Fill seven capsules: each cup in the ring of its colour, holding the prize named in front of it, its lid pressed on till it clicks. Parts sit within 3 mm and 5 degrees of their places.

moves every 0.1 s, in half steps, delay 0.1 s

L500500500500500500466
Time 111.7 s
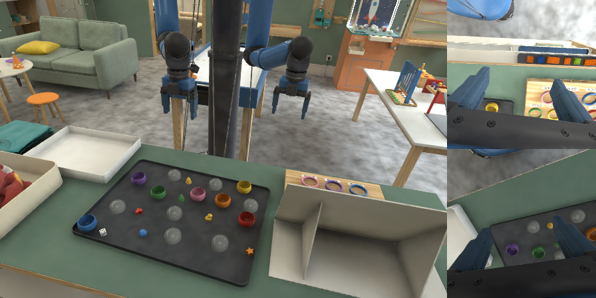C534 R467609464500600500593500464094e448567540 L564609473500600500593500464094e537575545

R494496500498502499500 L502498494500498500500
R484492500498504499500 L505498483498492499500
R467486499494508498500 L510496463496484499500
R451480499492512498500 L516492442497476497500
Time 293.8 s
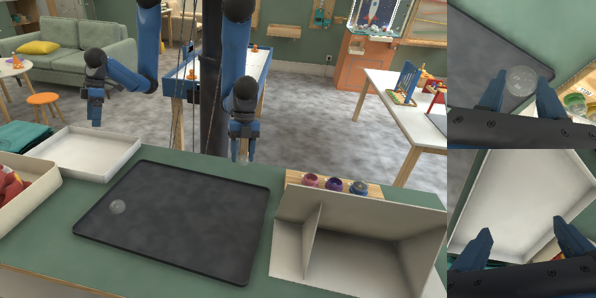C534 R384627477488595471554482418094e417615555 L524632432502597475599501512046e514617514

L609502486500500494500
L609502488
L609500488502500496500
L609500486
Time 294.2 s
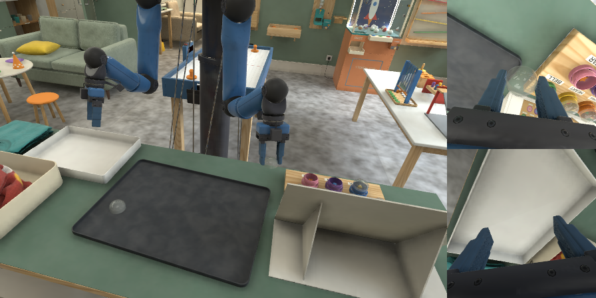C534 R384627477488595471554482418094e417615555 L548632429504597475599499512046e517616506

L609500486502498496500
L607500488
L607502488502500498500
L607504488504500500500
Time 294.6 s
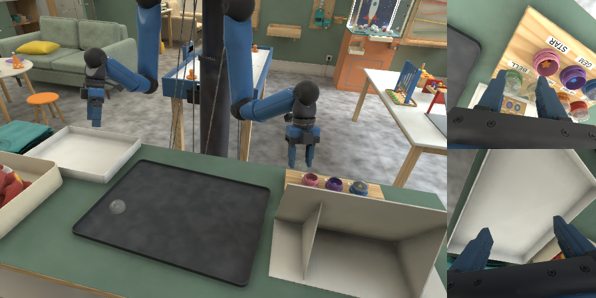C534 R384627477488595471554482418094e417615555 L571632427506597477599497512046e526614496

L605506488506500500500
L597508487506500502500
L575510490506500504500
L548512495506500504500
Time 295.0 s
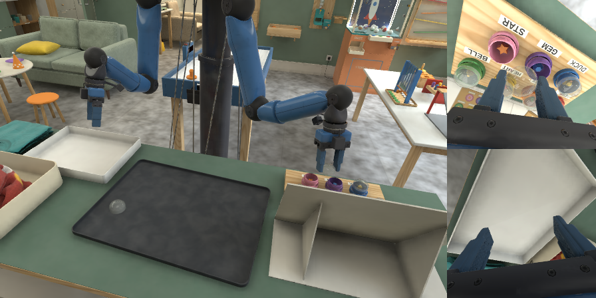C534 R384627477488595471554482418094e417615555 L593634424504598480599498512046e539609487

L524508497
hold
hold
hold
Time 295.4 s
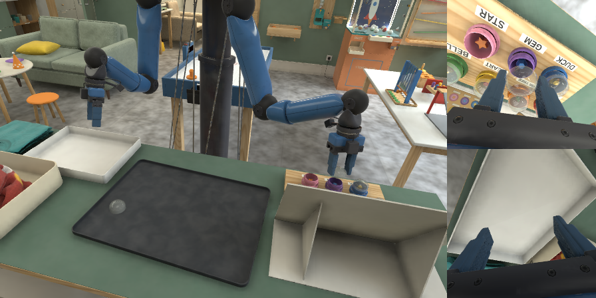C534 R384627477488595471554482418094e417615555 L600635423502599483599500511046e544607484

L500516500
L500530500
L500532500
L498528500
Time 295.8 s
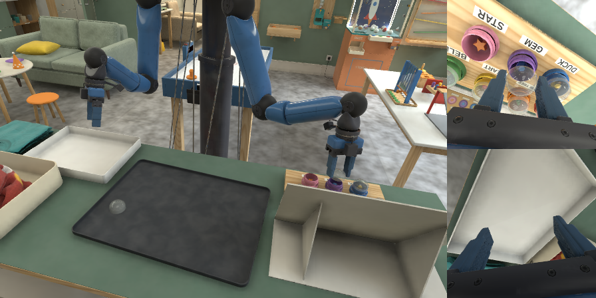C534 R384627477488595471554482418094e417615555 L600639423502599483599500511046e543607485

L498526500
L500522500
L500518500
L500522502
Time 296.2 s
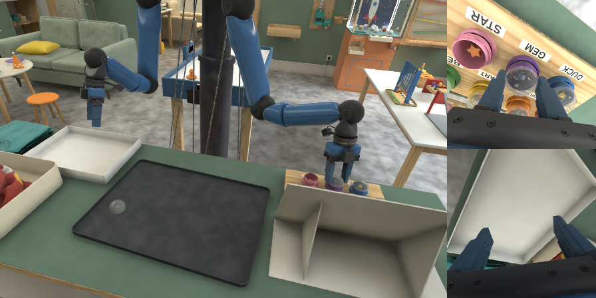C534 R384627477488595471554482418094e417615555 L600644423502598483599500511046e542608486

L500522500
L500522500
hold
hold
L500510502
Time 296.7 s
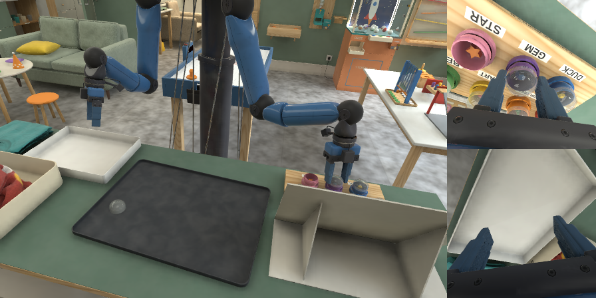C534 R383627477488595471554482418094e417615555 L599644423502598482599500511046e542608486

L500502502502498500511
L502500502
L500500502502500500500
hold
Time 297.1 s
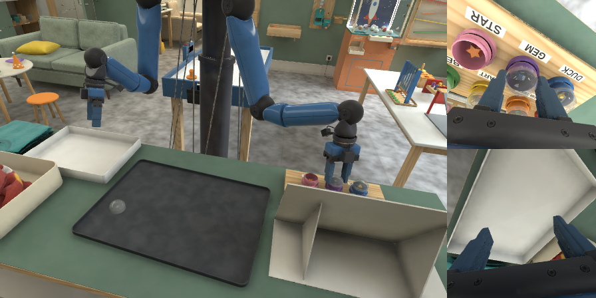C534 R384627477488595471554482418094e417615555 L600644423502598482599500512049e542608486

L500496500
hold
hold
hold
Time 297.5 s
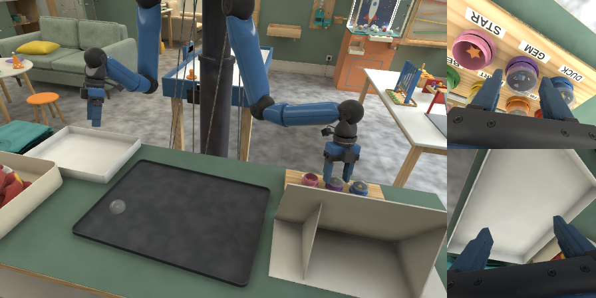C534 R384627477488595471554482418094e417615555 L600644424502599483599500512057e542608486

L500476500
L494450500
L470438496494500496500
L440440493490500491503
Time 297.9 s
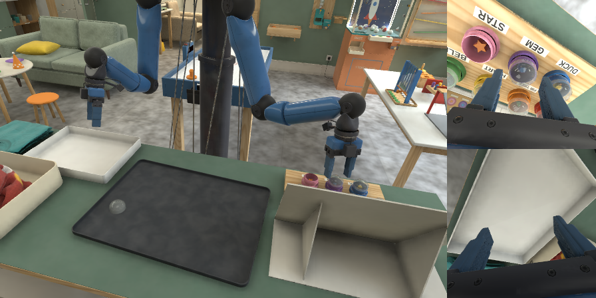C534 R384627477488595471554482418094e417615555 L599637423503598482599499512057e543608485

L414458489490500493500
L399478486492500498500
L391492484494500500500
L391500484
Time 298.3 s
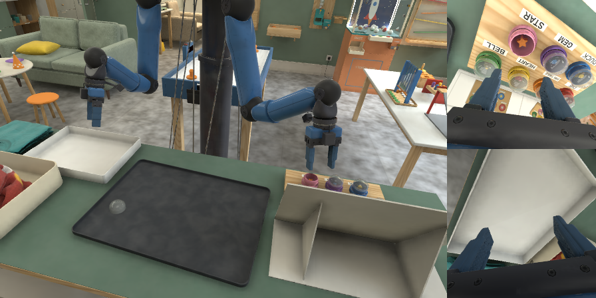C534 R384627477488595471554482418094e417615555 L579629421508597476599495513060e533611488

L391502484496502502500
L391502484
L389502486498500504500
L389500486500500506500
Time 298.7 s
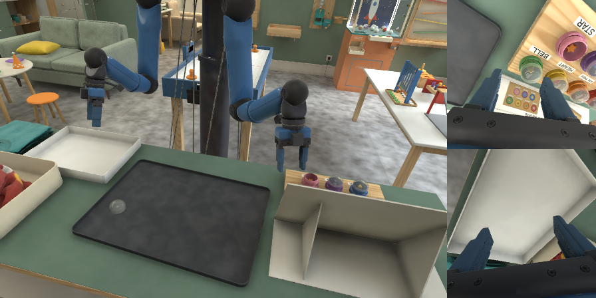C534 R384627477488595471554482418094e417615555 L555629417507596473599496512060e523614493

L389500484500500506500
L391502484
L391502484500502504500
L391500484500502506500
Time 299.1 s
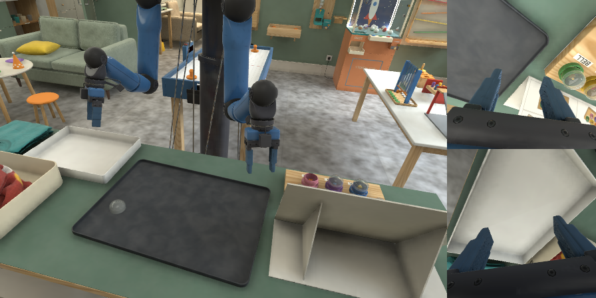C534 R384627477488595471554482418094e417615555 L531629413505596473599498512060e517615496

L391500484
L389500484500500504500
L389500484500500506500
L391500484
